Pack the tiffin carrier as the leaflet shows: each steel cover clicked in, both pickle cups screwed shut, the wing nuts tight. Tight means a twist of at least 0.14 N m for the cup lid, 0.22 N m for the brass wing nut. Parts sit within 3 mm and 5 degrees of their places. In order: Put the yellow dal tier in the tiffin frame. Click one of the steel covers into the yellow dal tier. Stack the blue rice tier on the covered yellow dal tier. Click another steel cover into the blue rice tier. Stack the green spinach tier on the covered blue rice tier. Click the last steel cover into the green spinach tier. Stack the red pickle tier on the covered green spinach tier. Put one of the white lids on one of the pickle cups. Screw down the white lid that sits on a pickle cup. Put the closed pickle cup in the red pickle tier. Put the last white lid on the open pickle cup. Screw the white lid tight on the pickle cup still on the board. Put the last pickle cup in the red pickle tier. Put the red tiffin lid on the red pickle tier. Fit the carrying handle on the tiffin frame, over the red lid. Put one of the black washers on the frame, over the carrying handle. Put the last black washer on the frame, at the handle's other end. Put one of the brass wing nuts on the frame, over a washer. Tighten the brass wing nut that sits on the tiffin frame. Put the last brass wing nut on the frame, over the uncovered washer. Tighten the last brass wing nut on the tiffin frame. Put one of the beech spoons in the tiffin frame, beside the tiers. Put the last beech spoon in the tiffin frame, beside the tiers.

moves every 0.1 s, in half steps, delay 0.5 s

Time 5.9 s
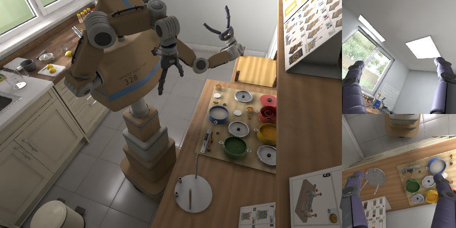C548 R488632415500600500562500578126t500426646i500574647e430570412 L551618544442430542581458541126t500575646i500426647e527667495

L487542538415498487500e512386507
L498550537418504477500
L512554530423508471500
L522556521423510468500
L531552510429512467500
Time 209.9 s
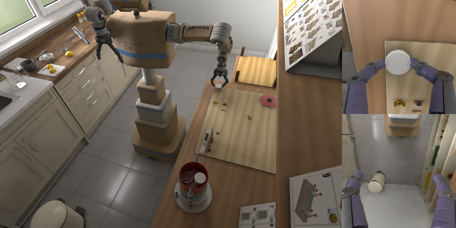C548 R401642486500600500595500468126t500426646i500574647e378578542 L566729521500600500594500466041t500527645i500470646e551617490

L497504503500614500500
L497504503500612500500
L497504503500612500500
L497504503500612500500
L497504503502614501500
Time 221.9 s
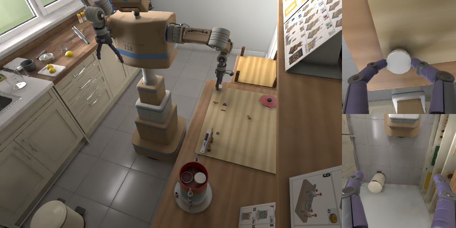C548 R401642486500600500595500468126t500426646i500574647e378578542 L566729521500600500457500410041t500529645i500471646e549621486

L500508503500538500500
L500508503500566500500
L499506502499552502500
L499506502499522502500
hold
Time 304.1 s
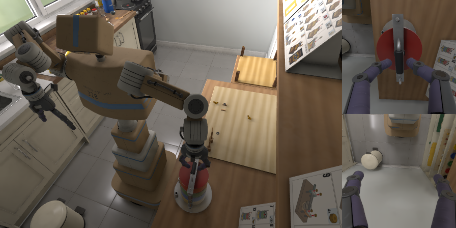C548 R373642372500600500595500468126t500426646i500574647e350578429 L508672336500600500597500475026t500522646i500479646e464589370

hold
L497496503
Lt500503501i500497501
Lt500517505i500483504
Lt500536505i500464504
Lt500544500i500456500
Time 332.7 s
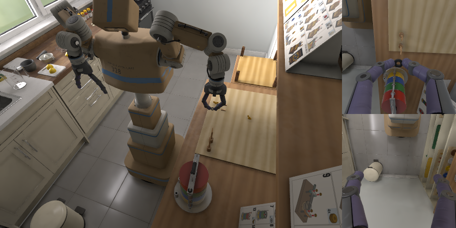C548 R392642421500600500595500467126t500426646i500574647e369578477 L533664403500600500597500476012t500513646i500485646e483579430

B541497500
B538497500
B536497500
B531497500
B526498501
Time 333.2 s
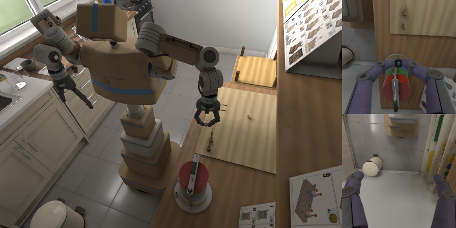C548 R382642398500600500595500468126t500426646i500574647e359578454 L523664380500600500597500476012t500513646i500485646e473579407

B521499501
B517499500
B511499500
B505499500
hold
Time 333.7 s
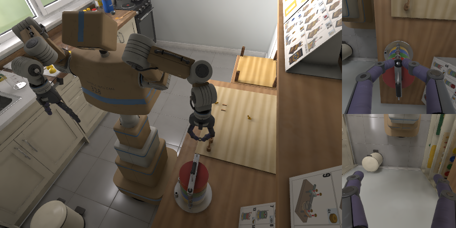C548 R374642380500600500595500468126t500426646i500574647e351578436 L515664362500600500597500476012t500513646i500485646e466579389

hold
hold
hold
hold
hold
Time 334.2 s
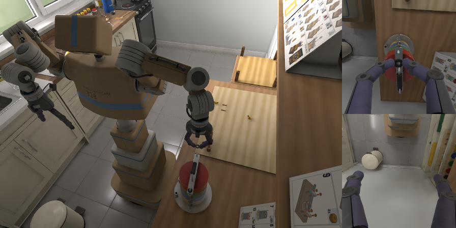C548 R371642373500600500595500468126t500426646i500574647e348578429 L512664355500600500597500476012t500513646i500485646e463579382

hold
L499514504
L499532502
L498540499
L498538499
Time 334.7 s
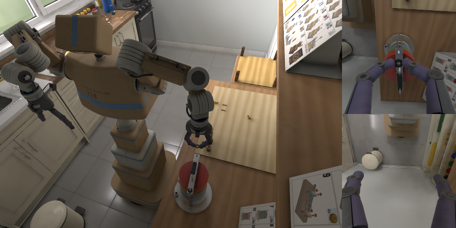C548 R371642373500600500595500468126t500426646i500574647e349578429 L512664355500600500597500476012t500513646i500485646e463579382

L499534502
L499522504
L499510504
hold
hold
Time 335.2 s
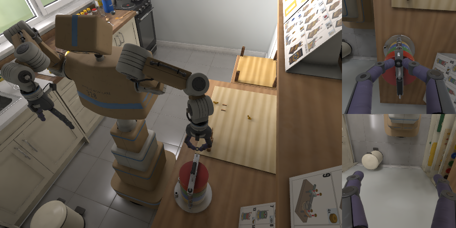C548 R372642373500600500595500468126t500426646i500574647e349578429 L513670355500600500597500477012t500513646i500485646e463582378

hold
L497498503
L499500502
L499502502t500492498i500514495
L499504502
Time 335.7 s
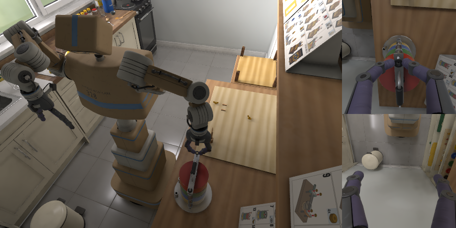C548 R371642373500600500595500468126t500426646i500574647e348578429 L513676355500600500597500476012t500513646i500485646e463584375

L497506503
L497506503
L497504503
L497504503
L499506504
L499506504
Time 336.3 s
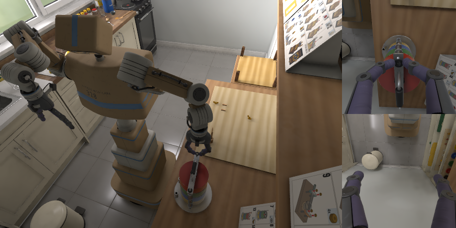C548 R372642373500600500595500468126t500426646i500574647e349578429 L513677354500600500597500476012t500514647i500486646e464585375

L499504502
hold
hold
L499496504
hold
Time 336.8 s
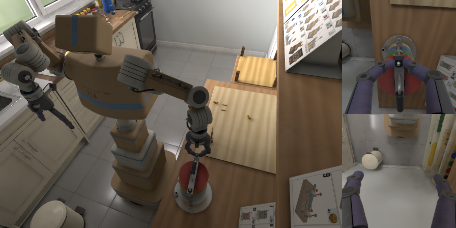C548 R371642373500600500595500468126t500426646i500574647e349578429 L512680354500600500597500476012t500514647i500486646e464586373

Lt500495498i500506498
Lt500499500i500501500
Lt500502500i500498500
Lt500505500i500496500
Lt500507499i500495499
Li500495500
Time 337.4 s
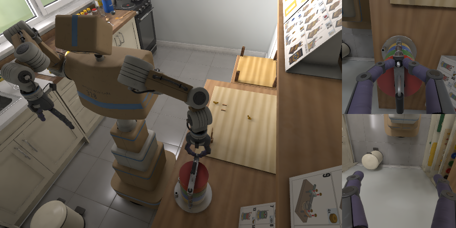C548 R371642373500600500595500468126t500426646i500574647e348578429 L512680354500600500597500476012t500514647i500486646e464587373

Lt500503499i500498500
Lt500500499
L497482503t500499500
L497458503
L499444504
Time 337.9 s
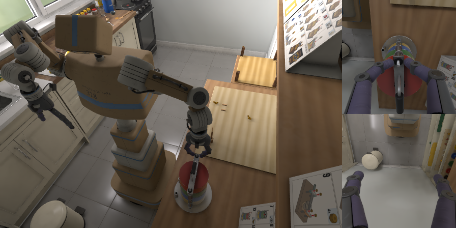C548 R372642373500600500595500468126t500426646i500574647e349578429 L512680354500600500597500476020t500519647i500482646e464587373

L499444504
L499458504
hold
hold
L499496502
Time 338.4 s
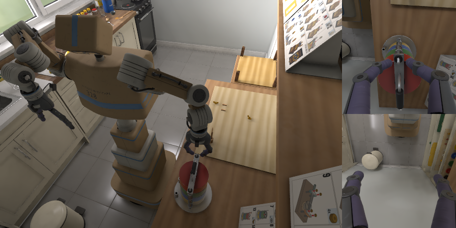C548 R372642373500600500595500468126t500426646i500574647e348578429 L512677354500600500597500476024t500521646i500480646e463585375

hold
hold
L499484504t500498500i500502500
L499472504501500498500t500495498i500507498
L499476504t500499500i500501500
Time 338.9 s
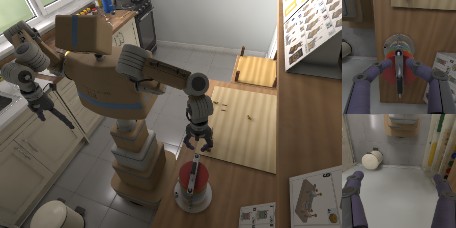C548 R372642373500600500595500468126t500426646i500574647e349578429 L512669355500600500597500476024t500521646i500480646e463581379

L497488503t500496499i500505499
Lt500501501i500499501
Lt500496499i500505499
Lt500499500i500501500
Lt500501501i500499501
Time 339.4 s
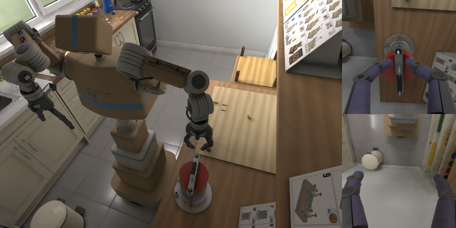C548 R372642373500600500595500468126t500426646i500574647e349578429 L513666354500600500597500476021t500519646i500482646e462580380

Lt500502501 B498501500
B490504500
B479508500
B468513499
B459517499
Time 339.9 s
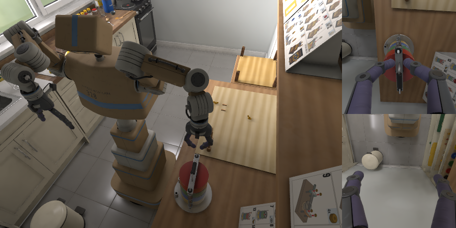C548 R372642373500600500595500468126t500426646i500574647e349578429 L512665354500600500597500476013t500515645i500486645e462580381

B450520500
B444522500
B441524499
B439525499
B440524499
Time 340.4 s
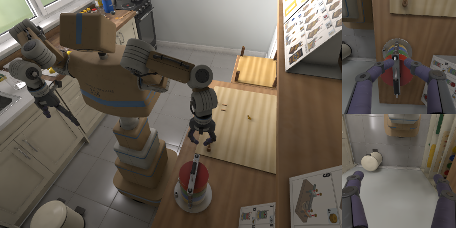C548 R377642379500600500595500468126t500426646i500574647e354578436 L518665361501600501597500476017t500517646i500484647e468580387

B442523500
B448521500
B455518500
B464515499
B474511499
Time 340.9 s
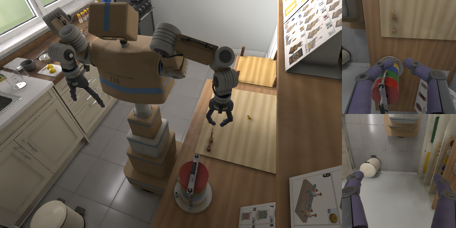C548 R398642404500600500595500467126t500426646i500574647e375578460 L539665385500600500597500476017t500517646i500484647e489580411

B484506500
hold
hold
hold
hold
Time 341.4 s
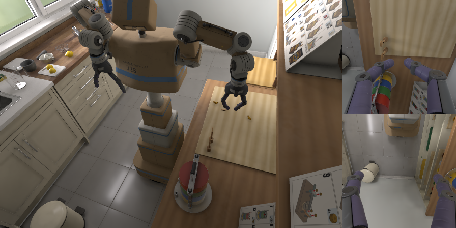C548 R416642425500600500594500467126t500426646i500574647e393578481 L557665406500600500597500476017t500517646i500484647e506580432

hold
hold
hold
hold
hold
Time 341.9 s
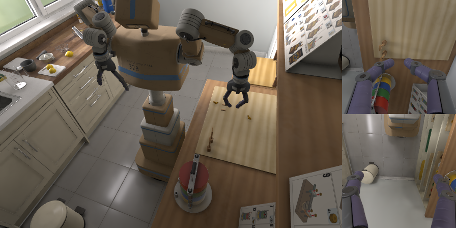C548 R418642428500600500594500467126t500426646i500574647e396578484 L559665408501600501597500476017t500517646i500484647e509580435

hold
L513516519500494500500
L529538534499488502500
L543556545499484502500
L552566553500482500500
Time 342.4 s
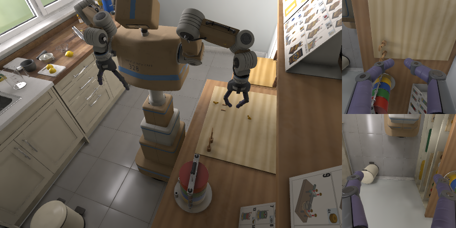C548 R418642428500600500594500467126t500426646i500574647e396578484 L559665409500600500597500476017t500517646i500484647e509580435

L554572557500480497500
L556574558500478497500
L554572557498478499500
L556572558500478500500
L556572558501478498500
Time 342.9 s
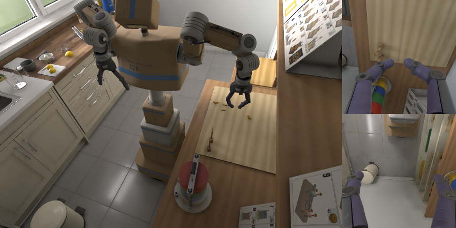C548 R418642428500600500594500467126t500426646i500574647e396578484 L565672414499600500599501483017t500517646i500484647e514582431

L554572557500478497500
L556574558500478497500e592548508
L554572557500480497500
L552570556498480499500
L552568556498478499500
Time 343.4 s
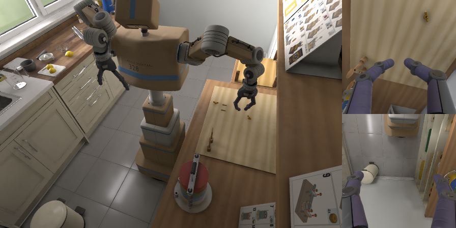C548 R418642428500600500594500467126t500426646i500574647e396578484 L580693429499600500600501503017t500517646i500484647e534592424

L541554544500482497500
L530540533501488498500
L514518517
L502504507498498499500
L499496502
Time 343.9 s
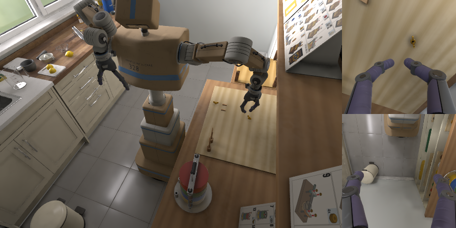C548 R418642428500600500594500467126t500426646i500574647e395578484 L595714443499600500597501522017t500517646i500484647e558606427

hold
L499498504
L496510507500496500500
L494524513500490500500
L495534512
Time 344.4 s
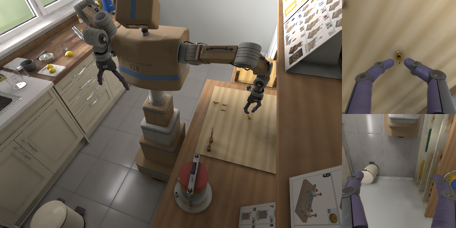C548 R418642428500600500594500467126t500426646i500574647e395578484 L602723450500600500595500532017t500517646i500484647e568613431

L496538507500496500500
L499528502
L499518502
hold
L497500503
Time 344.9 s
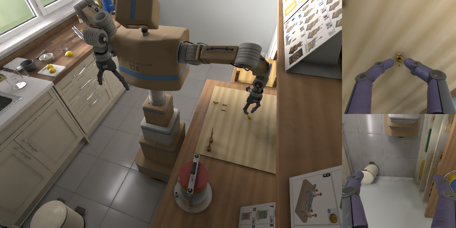C548 R418642428500600500594500467126t500426646i500574647e395578484 L602726451500600500594500535017t500517646i500484647e569615432

hold
Lt500495500i500505500
hold
Lt500495500i500505500
Lt500495500i500505500
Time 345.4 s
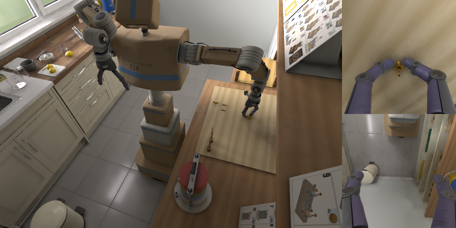C548 R419642428500600500594500467126t500426646i500574647e395578484 L602733452500600500593501537017t500517646i500484647e572619434

Lt500495500i500505500
Lt500495500i500505500
Lt500495500i500506500
Lt500496498i500506497
Lt500491495i500515492
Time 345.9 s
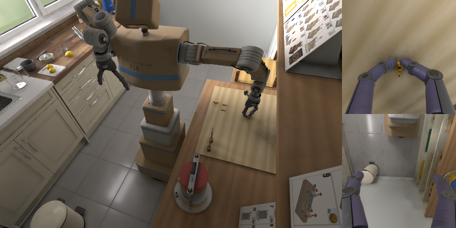C548 R418642428500600500594500467126t500426646i500574647e395578484 L602733452500600500593500536008t500512646i500488647e572619434

Lt500486491i500523486
Lt500485492i500523487
L499494502t500485492
L494478498501508498500
L489460488501518498500
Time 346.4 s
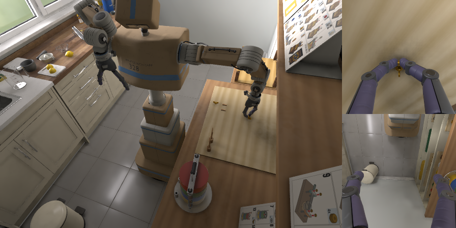C548 R418642428500600500594500467126t500426646i500574647e395578484 L602733452500600500593500536000t500508646i500492647e572619434

L476450470500528500500
L464446450499534502500
L459444440500536500500
L455444438500536500500
L457446439499536502500
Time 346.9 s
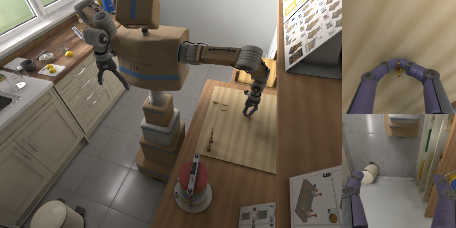C548 R419642428500600500594500467126t500426646i500574647e395578484 L601730451500600500595500533000t500507645i500493646e571618433

L457444439499536502500
L459444440500536500500
L457446442500536500500
L457446439500538503500
L459446440500536503500e443468503
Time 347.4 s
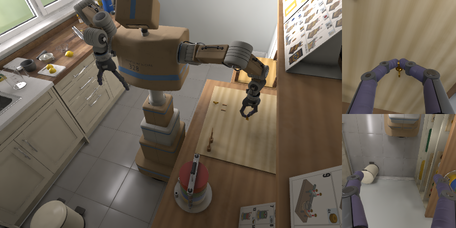C548 R418642428500600500594500467126t500426646i500574647e395578484 L592717436501600500600499502000t500507645i500493646e556608424

L457444439500536500500e445470507
L457442439500538500500
L457444439499538502500
L457444439499536502500
L459446440500536500500
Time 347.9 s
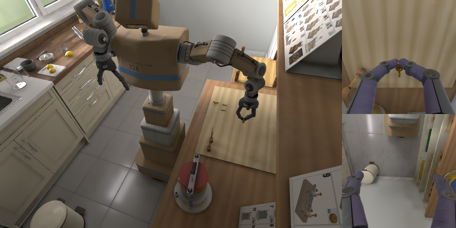C548 R418642428500600500594500467126t500426646i500574647e396578484 L581703419500600500595500468000t500507645i500493646e537599420

L457444439500538500500
L457444442499536502500
L457444439499536502500
L459446440500536500500
L457444439500538500500
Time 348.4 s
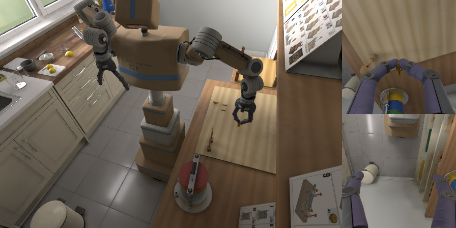C548 R418642428500600500594500467126t500426646i500574647e396578484 L569689402500600500579500439000t500507645i500493646e524592422

L457444442499536502500
L460448444499534502500
L467458458499528502500
L476470470499520502500
L486482486
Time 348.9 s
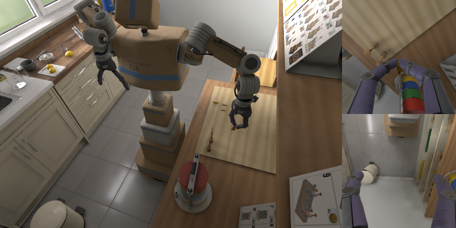C548 R418642428500600500594500467126t500426646i500574647e396578484 L558675386501600501554500416000t500507645i500493646e518588425

L496492499
hold
hold
hold
hold
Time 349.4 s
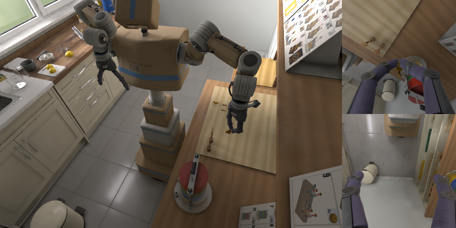C548 R419642428500600500594500467126t500426646i500574647e396578484 L550664373501600500531500405000t500507645i500493646e522588426

L497500503
hold
hold
hold
B501499500
B505498500
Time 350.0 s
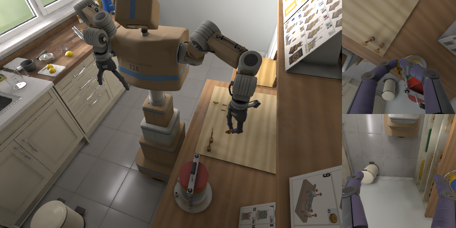C548 R418642428500600500594500467126t500426646i500574647e396578484 L550664373500600500531500405000t500507645i500493646e523588426

B512495500
B518492501
B524490501
B529488501
L499496504 B534486501
B538484502
